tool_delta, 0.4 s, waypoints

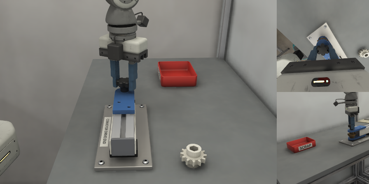R -38 294 661, 0 100 0, 88 0 -48, 37. Camera 397, 0 43 90, 100 1 0

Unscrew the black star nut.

R500499500500500425491
